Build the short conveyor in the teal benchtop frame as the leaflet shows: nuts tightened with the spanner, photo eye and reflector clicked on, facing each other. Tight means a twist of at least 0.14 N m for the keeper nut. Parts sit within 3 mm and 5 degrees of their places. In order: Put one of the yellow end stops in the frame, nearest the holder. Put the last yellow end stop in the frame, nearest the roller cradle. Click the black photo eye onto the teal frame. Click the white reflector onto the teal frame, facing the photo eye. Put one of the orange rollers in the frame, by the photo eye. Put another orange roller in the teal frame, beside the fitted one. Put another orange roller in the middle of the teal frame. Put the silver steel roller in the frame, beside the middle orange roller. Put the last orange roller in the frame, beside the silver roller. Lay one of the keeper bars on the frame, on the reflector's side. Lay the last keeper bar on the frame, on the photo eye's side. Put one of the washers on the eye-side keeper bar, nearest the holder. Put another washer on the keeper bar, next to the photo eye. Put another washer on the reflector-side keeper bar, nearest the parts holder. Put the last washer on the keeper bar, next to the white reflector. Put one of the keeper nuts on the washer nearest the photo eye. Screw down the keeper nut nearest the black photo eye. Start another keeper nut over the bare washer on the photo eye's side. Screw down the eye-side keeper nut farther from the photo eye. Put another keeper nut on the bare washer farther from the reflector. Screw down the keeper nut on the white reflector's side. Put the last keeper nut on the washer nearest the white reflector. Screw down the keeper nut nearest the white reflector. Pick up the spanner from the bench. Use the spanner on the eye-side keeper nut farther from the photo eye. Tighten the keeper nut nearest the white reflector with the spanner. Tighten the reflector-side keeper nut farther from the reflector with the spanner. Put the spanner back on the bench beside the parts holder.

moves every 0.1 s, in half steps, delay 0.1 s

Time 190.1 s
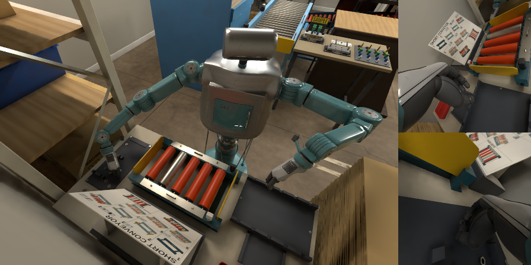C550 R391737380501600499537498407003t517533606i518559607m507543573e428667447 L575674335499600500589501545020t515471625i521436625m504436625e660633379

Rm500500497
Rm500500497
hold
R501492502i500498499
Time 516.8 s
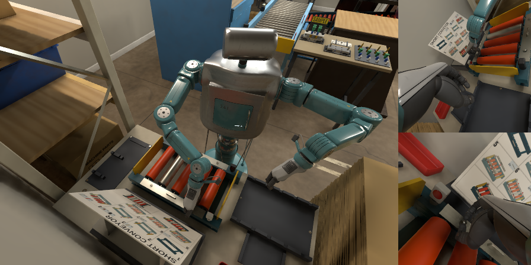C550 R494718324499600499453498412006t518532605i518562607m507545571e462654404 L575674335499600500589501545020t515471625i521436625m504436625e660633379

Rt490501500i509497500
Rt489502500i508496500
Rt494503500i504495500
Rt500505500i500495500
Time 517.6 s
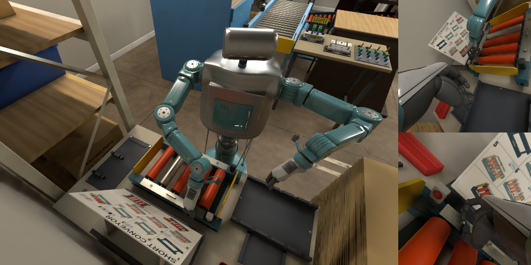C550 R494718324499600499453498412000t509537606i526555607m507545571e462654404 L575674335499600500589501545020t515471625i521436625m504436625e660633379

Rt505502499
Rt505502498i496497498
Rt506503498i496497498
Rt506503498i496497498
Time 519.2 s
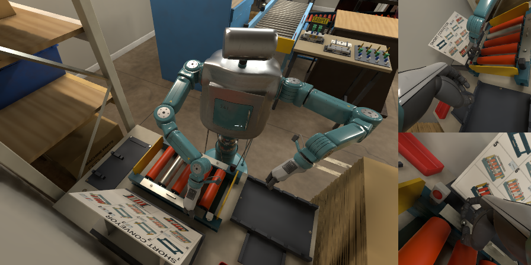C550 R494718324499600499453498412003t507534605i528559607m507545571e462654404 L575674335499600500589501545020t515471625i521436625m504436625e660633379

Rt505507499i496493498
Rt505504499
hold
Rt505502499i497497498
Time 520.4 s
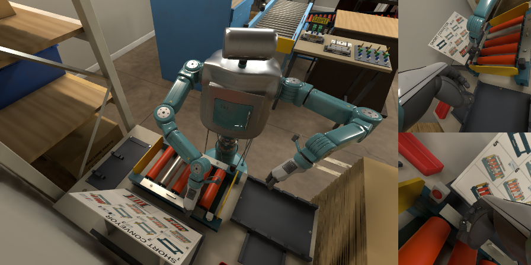C550 R493718324499600499453498412002t517534606i519558608m507545571e462654404 L575674335499600500589501545020t515471625i521436625m504436625e660633379

Rt501497499i499505499
Rt498498500i503503500
Rt493500500i507500500
Rt490502500i510497500
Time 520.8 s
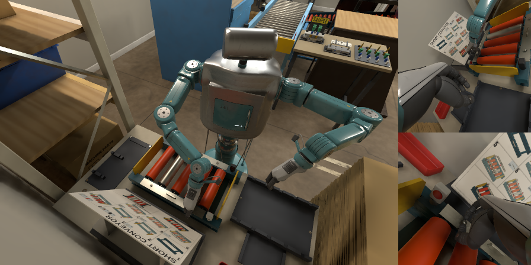C550 R494718324499600499453498412007t517532605i520563607m507545571e462654404 L575674335499600500589501545020t515471625i521436625m504436625e660633379

Rt490503500i507496500
Rt495504500i503495500
Rt501505500i499494499
Rt504506499i496493498
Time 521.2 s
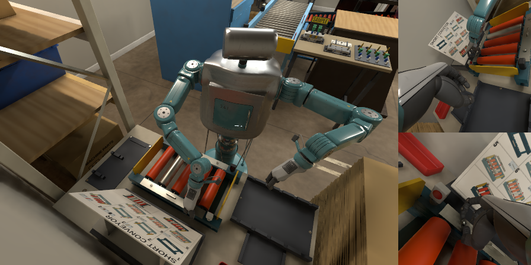C550 R494718324499600499453498412001t507535605i528558607m507545571e462654404 L575674335499600500589501545020t515471625i521436625m504436625e660633379

Rt505505499
hold
Rt505503499i497497498
Rt505502499i496497498
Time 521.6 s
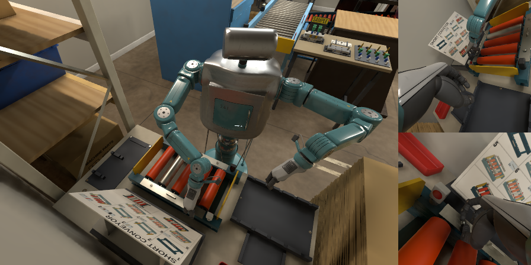C550 R494718324499600499453498412000t509537606i526556607m507545571e462654404 L575674335499600500589501545020t515471625i521436625m504436625e660633379

Rt506502498
Rt506503498i496497498
Rt506503498i496497498
Rt506504498
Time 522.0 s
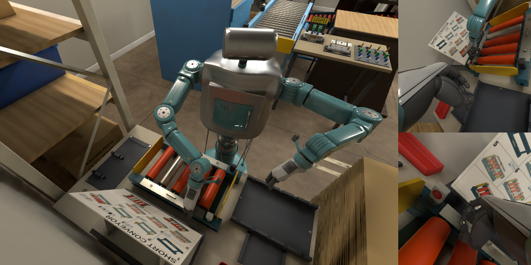C550 R493718324499600499453498412001t514535606i522557608m507545571e462654404 L575674335499600500589501545020t515471625i521436625m504436625e660633379

hold
Rt503499499i499500499
Rt502498499i499503499
Rt501497499i499505499
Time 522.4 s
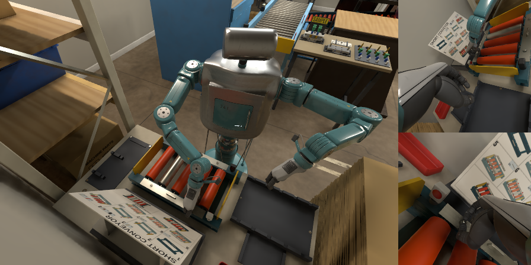C550 R493718324499600499453498412003t518534606i519559608m507545571e462654404 L575674335499600500589501545020t515471625i521436625m504436625e660633379

Rt499498500i501504500
Rt495499500i505502500
Rt491501500i509498500
Rt489502500i509496500
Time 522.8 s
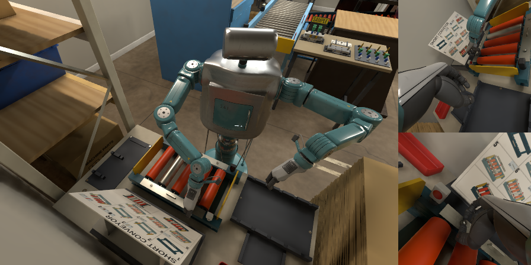C550 R494718324499600499453498412007t515532605i522563607m507545571e462654404 L575674335499600500589501545020t515471625i521436625m504436625e660633379

R500502500t493503501i505495500
Rt498505500i500494499
Rt503506499i496493498
Rt505507498i496493498
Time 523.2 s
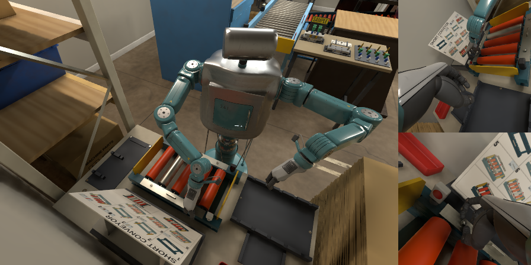C550 R494718324499600499453498412000t507536606i528556607m507545571e462654404 L575674335499600500589501545020t515471625i521436625m504436625e660633379

Rt505504499i497496499
Rt505503499
Ri497498498
R500500500t505503498i496498498
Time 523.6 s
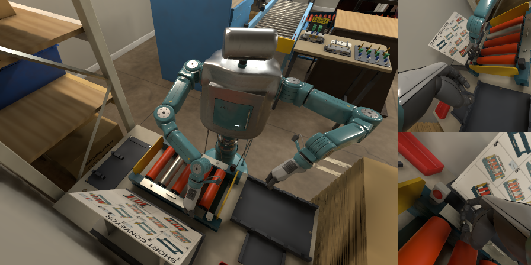C550 R494718324499600499453498412000t510537606i526555607m507545571e462654404 L575674335499600500589501545020t515471625i521436625m504436625e660633379

Rt506503498i496498498
Rt506503498i496497498
Rt506503498i496497498
Rt505504498
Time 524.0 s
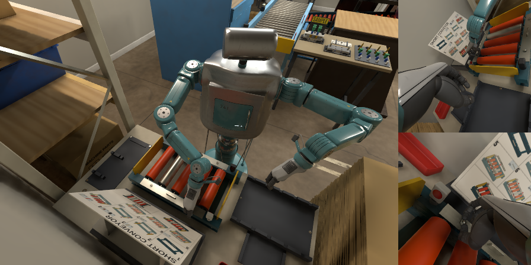C550 R493718324499600499453498412001t514535606i521558608m507545571e462654404 L575674335499600500589501545020t515471625i521436625m504436625e660633379

Rt504504498
Rt502499500i500502500
Rt502497499i500505499
Rt501497499
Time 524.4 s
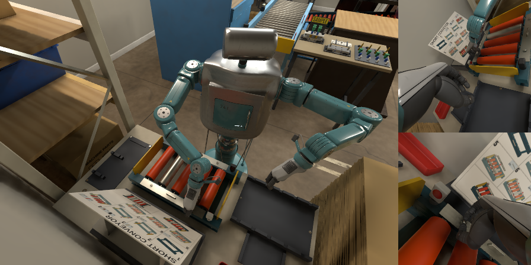C550 R493718324499600499453498412003t518534606i518559608m507545571e462654404 L575674335499600500589501545020t515471625i521436625m504436625e660633379

Rt497498500i503502500
Rt492500500i507499500
Rt489502500i509497500
Rt491503500i507496500
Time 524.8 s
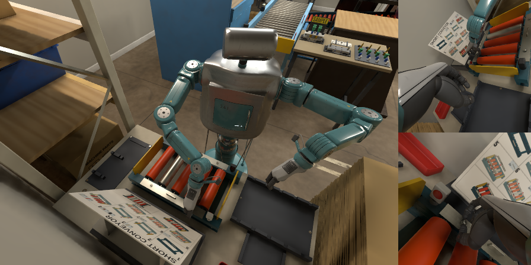C550 R494718324499600499453498412007t513532606i523562607m507545571e462654404 L575674335499600500589501545020t515471625i521436625m504436625e660633379

Rt496504500i502495500
Rt502506499i499494499
Rt505507499i496493498
Rt505505499
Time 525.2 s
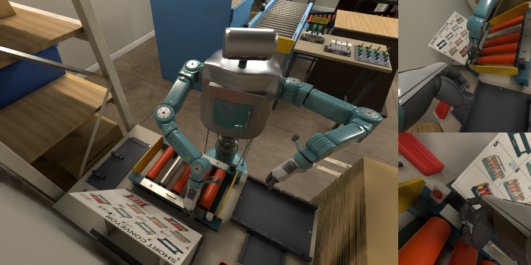C550 R494718324499600499453498412000t508537605i527556607m507545571e462654404 L575674335499600500589501545020t515471625i521436625m504436625e660633379

hold
Rt505503499i497497498
Rt505502499i496497498
Rt506502499i496497498
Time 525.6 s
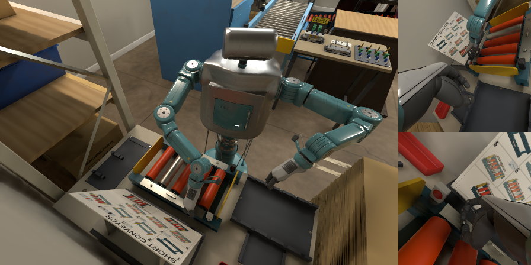C550 R494718324499600499453498412000t510537606i525556607m507545571e462654404 L575674335499600500589501545020t515471625i521436625m504436625e660633379

Rt506503498i496497498
Rt506503498i496497498
Rt506504498
hold
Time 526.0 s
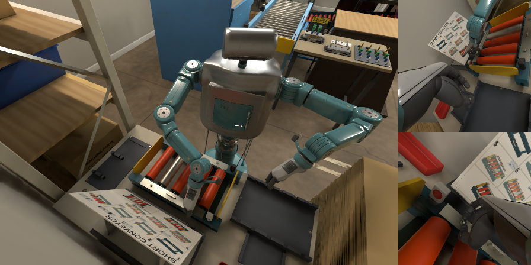C550 R493718324499600499453498412001t515535606i520558608m507545571e462654404 L575674335499600500589501545020t515471625i521436625m504436625e660633379

Rt502499499i499501499
Rt502498499i499504499
Rt501497499i499505499
Rt499498500i502503500
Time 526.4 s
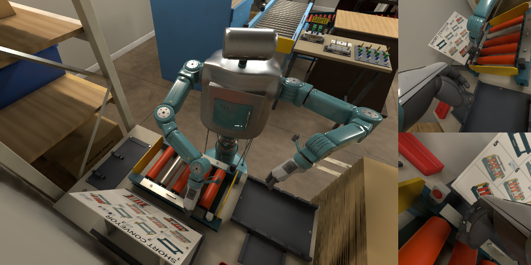C550 R494718324499600499453498412005t518533605i518560607m507545571e462654404 L575674335499600500589501545020t515471625i521436625m504436625e660633379

Rt494500500i506501500
Rt490502500i509497500
Rt489502500i508496500
Rt494503500i504495500
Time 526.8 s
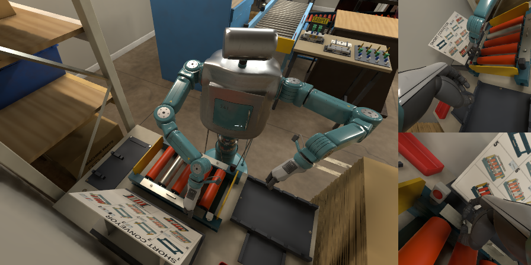C550 R494718324499600499453498412005t511533605i526561607m507545571e462654404 L575674335499600500589501545020t515471625i521436625m504436625e660633379

Rt500505500i500495499
Rt504507499i496493498
Rt505506499i496494498
Rt505504499
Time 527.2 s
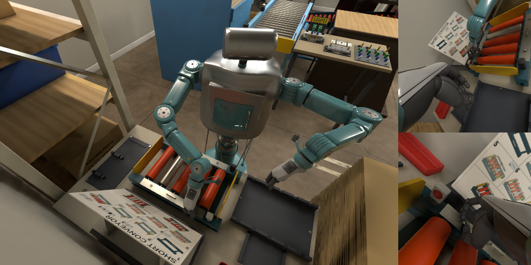C550 R494718324499600499453498412000t508537606i527556607m507545571e462654404 L575674335499600500589501545020t515471625i521436625m504436625e660633379

Rt505503499i497496498
Ri496497498
Rt506502498
Rt506502498i496497497
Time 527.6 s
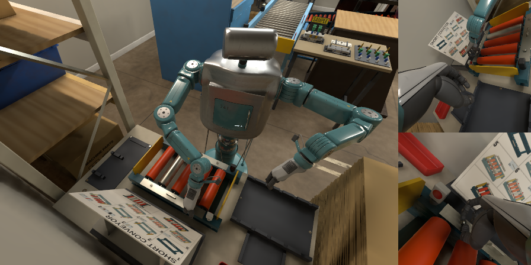C550 R494718324499600499453498412000t511537606i524557608m507545571e462654404 L575674335499600500589501545020t515471625i521436625m504436625e660633379

Rt506503498i496497497
Rt505503498
Rt505504498i498496498
hold
